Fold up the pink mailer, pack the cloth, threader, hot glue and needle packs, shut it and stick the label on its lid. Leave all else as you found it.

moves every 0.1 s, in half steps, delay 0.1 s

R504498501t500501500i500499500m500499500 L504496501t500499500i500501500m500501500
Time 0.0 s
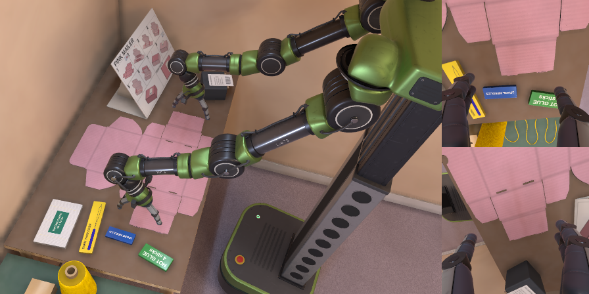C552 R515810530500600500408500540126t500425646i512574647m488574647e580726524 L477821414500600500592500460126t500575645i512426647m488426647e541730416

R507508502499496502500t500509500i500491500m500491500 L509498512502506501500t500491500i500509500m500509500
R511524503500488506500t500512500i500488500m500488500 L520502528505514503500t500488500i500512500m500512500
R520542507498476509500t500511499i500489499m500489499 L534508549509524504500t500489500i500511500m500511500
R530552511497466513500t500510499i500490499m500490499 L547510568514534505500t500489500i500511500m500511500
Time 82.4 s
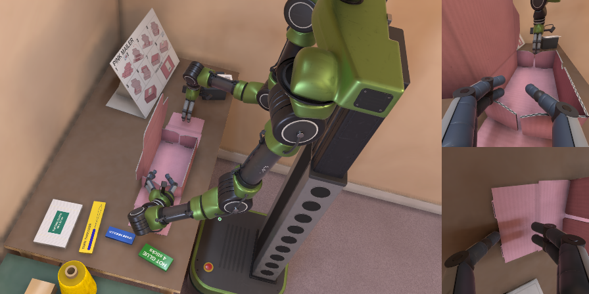C552 R513838547491592462481461410051t500466645i512534647m488534647e588759512 L491824455489523597598518507034t500525646i512475647m488475646e549757402

R497506470t500497501
R497496476 Lm500500501
R499482478 Lt500503500
R499464478t500503501
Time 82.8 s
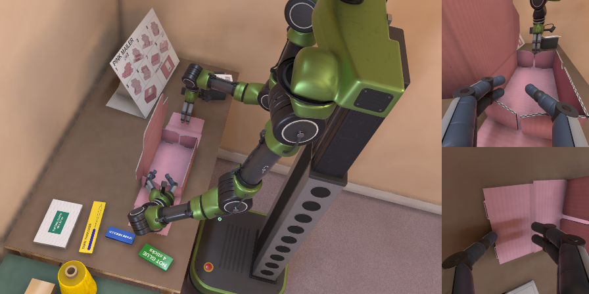C552 R513838544492593464480463409056t500462645i512534647m488534647e589759512 L491824455489523597598518507033t500525646i512475647m488475646e549757402

R497446474t500506500
R494436468t500509500
R492438458t500513499 Lt500502500m500499500
R489444448t500515499
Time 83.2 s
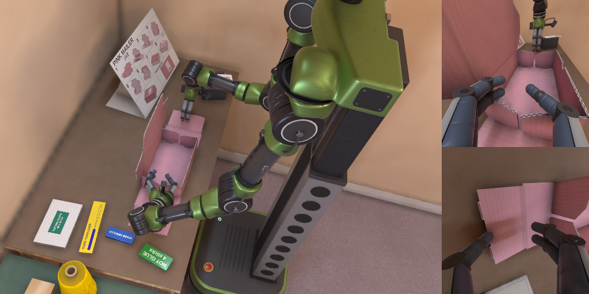C552 R512831541492593463480462410063t500454646i512534647m488534647e590759511 L491824455489524597598518507034t500526645i512475647m488476647e549757402

R492450450t500518498
R494452462t500520498
R500468494t500521498
R510494536t500517498
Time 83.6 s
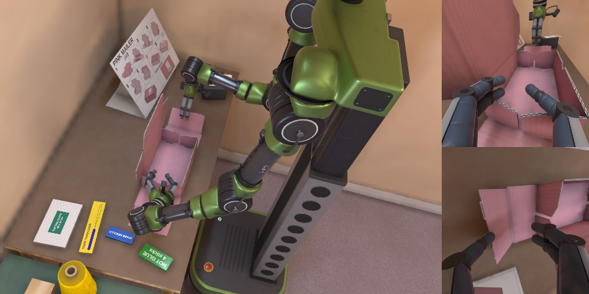C552 R511821536492593464480463409057t500461645i512534647m488534647e592759510 L491824455489524597598518507033t500526645i512475647m488476647e549757402

R515524567t500501500
R516556577t500492501
R513580563t500490502
R508598542t500493501
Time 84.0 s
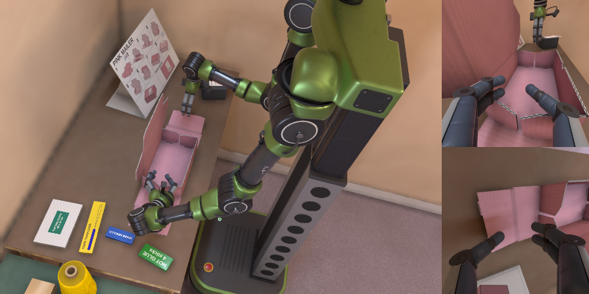C552 R513823543492592462480461410046t500471645i512534647m488534647e591759511 L491824455489523597598518507033t500526645i512475647m488476647e549757402

R505588520
R502558508
hold
hold
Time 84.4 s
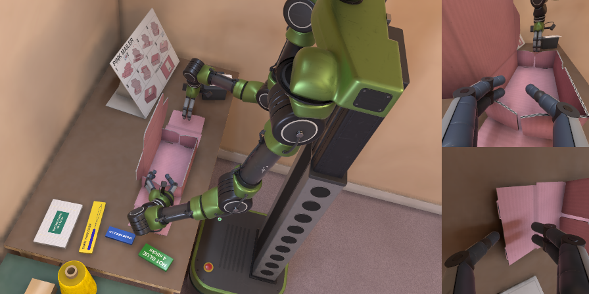C552 R514837548492592461480460410053t500465646i512534647m488534647e587759513 L491824455489524597598518507033t500526645i512475647m488476647e549757402

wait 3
Lt500502501
R500500498
hold
hold
R465502488498500500500t500492500i500508500m500508500
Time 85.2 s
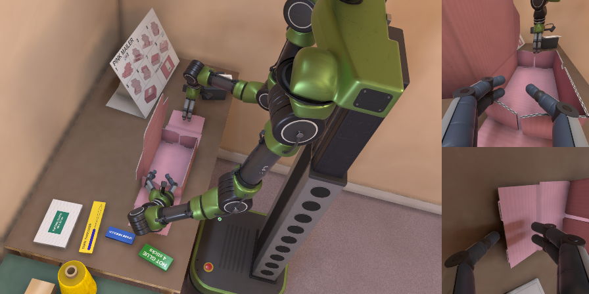C552 R514838548492592462480461410053t500465646i512534647m488534647e587759513 L491824455489524597598518507034t500526646i512475647m488476647e549757402

R433504477496500500500t500483500i500517500m500517500
R410502458494500502500t500477500i500522500m500522500
R413504440494500502500t500476499 Lt500502500
R460506424492498502500t500477498
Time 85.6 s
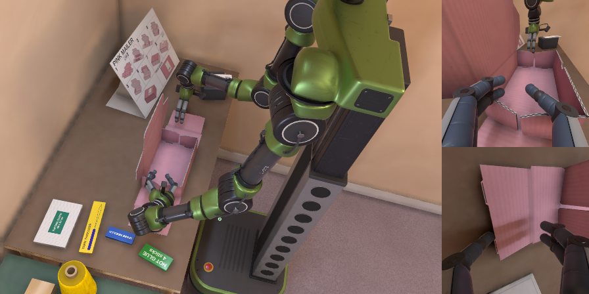C552 R505837545492592461480460410083t500452646i512552647m488552647e582758515 L491824455489523597598518507033t500525646i512475647m488475647e549757402

R516508415488498503500t500482498
R562510413480498505500
R590508411472498503500t500501502
R600500415462500506500t500507503 Lt500502500
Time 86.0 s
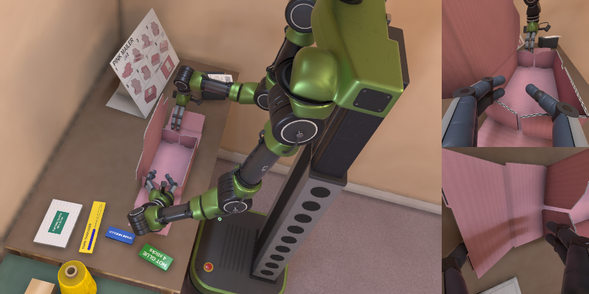C552 R505835534490591460482459411114t500426642i512557647m488557647e585758513 L491824455489523597598518507034t500526646i512475647m488475647e549757402

R592492423452500506500t500511504
R557478437444502507500t500514504
R512464449440502509500t500514504 Lt500502500
R468448458440502509500t500511503
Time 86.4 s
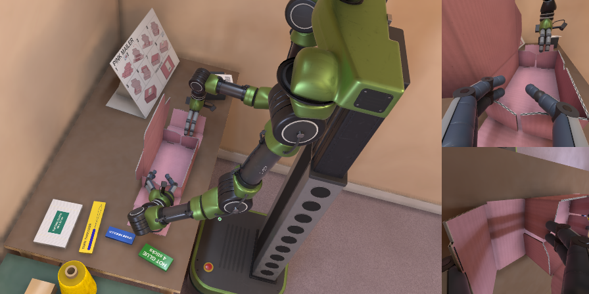C552 R518832522488581442484441421104t500436645i512557647m488557647e598758508 L491824455489524597598518507033t500525645i512475647m488475647e549757402

R444434461442502511500i500497500m500496500
R436434455442500511500t500514503i500495501m500494501
R440436457444500511500t500511502i500494501 Lm500501500
R456448466446500511500t500509500i500494500m500495500 Lm500502500
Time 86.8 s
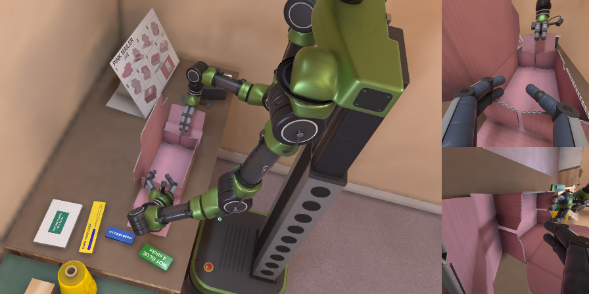C552 R510822516483559421487420442095t500441646i512554647m488553647e593759510 L491824455489524597598518507035t500526645i512475647m488474647e549757402

R475460475449500513500t500499499i500504499m500505499
R489476487449500513500i500506499 Lm500502500
R496486496451500512500t500497499
R500496506450500510500
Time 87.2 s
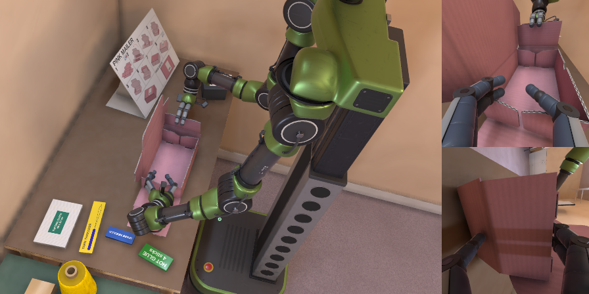C552 R506816512481534408493406467099t500440645i512556647m488556647e587759513 L491824455489524597598518507034t500526645i512475647m488475647e549757402

R501500512452500510500
R500502510464500508500t500503501
R500502506t500504501
hold
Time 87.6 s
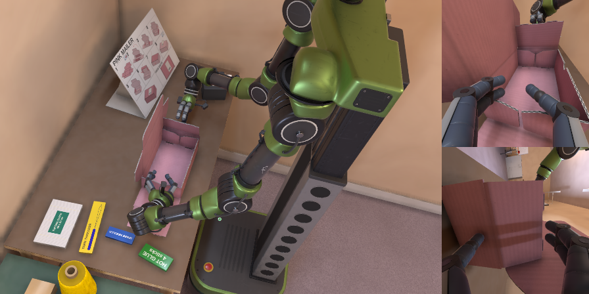C552 R506815513480510403497401490102t500438645i512557647m488557647e581758518 L491824455489524597598518507034t500526645i512475647m488476647e549757402

Rt500505501
Rt500505501
Rt500505501 L506516502504498502500
R500506498t500510501i500492500m500491500
R500516498t500513500i500488500m500488500
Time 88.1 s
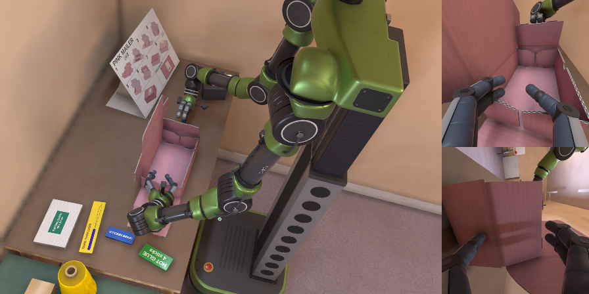C552 R506815513480508402498400492100t500440645i512557647m488557647e580758519 L491824455489524597598518507034t500526645i512475647m488476647e549757402

R500524496502500500500t500513500i500488500m500488500
R500530494508500498500t500512500i500488500m500488500 Lt500501500
R498528490520500495500t500513500i500488500m500488500
R497524482532500492500t500513500i500488500m500488500
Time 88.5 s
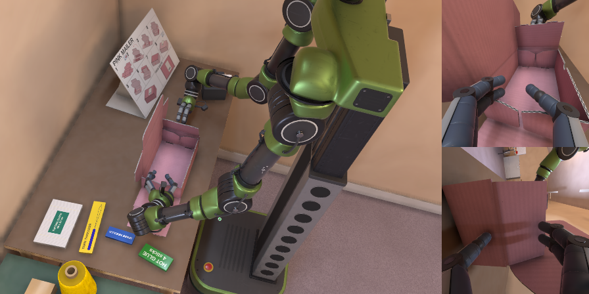C552 R506818514480510403498400490075t500452645i512544647m488544647e579758519 L491824455489523597598518507034t500526645i512475647m488476647e549757402

R495520478542500492500t500512500i500488500m500488500
R497516476546500490500t500512500i500488500m500488500
R495514478550500490500t500512500i500488500m500488500
R497516478550500490500t500511500i500488500m500488500 L506516502t500501501
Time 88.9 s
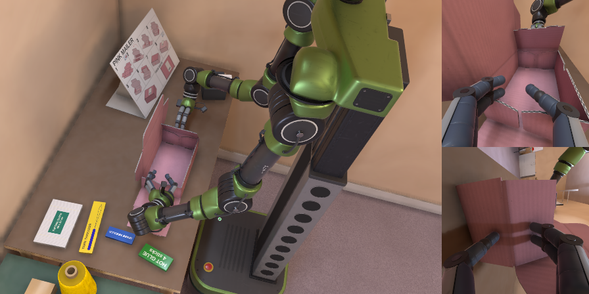C552 R506821512480526405494403475051t500464645i512531647m488532647e583758515 L491824455489523597598518507033t500526645i512475647m488476647e549757402

R497520478550500490500t500512500i500489500m500487500
R497522476548500490500t500512500i500497499m500496499
R495526476548500492500t500509500i500497499m500497499
R495528474548500494500t500503499i500493498m500493498
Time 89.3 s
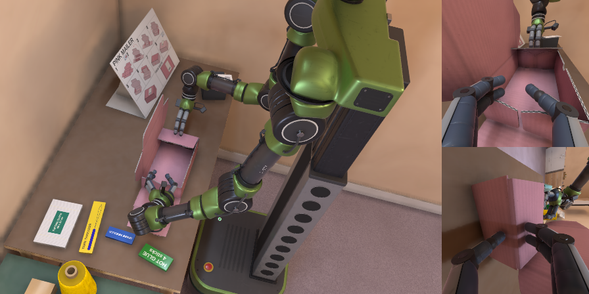C552 R505824510483555418488416446030t500476645i512523648m488523648e589759512 L491824455489523597598518507033t500526646i512475647m488475647e549757402

R495530474546500498500t500500499i500492498
R493530476542500500500 Lt500502500
R493532480538500502500
R495530484532502502500 Lm500502499
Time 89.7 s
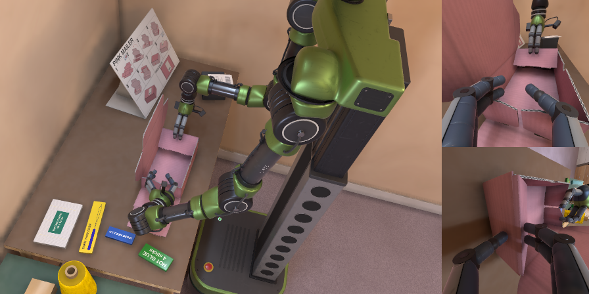C552 R505827509484574435486433427025t500479643i512521646m488520646e593759510 L491824455489523597598518507034t500526646i512475647m488475647e549757402

R495526488524502505500 L504514500t500501499
R496524492516502505500 L504512500504500504500
R496522496510500508500 L504510500
R496520498508500508500m500499499 L504508500
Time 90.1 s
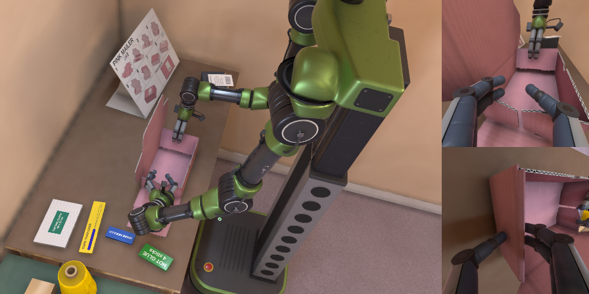C552 R504830508482583447487445418025t500478643i512520646m488519646e595759510 L491824455489523597598518507034t500526645i512475647m488475646e549757402

R496518500506500508500 L506504500504500506500
R498518502506500508500t500502500 L506502502t500502501
R498516504504500510500t500503500m500498500
R498516506502500510500t500504499i500495499m500496499 Lm500501501
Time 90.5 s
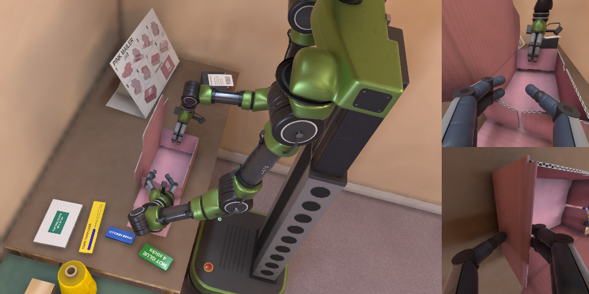C552 R503833508479585451489448415025t500477644i512519646m488518646e597759510 L491824455489523597598519507033t500525645i512475647m488476646e550757402

R498514508502500510500t500505499i500493498m500495499
R498516508502500510500i500491498m500493499 L504504500
R498516510502500508500t500504499i500490497m500492498 Lt500501500
R498518510t500504499i500489497
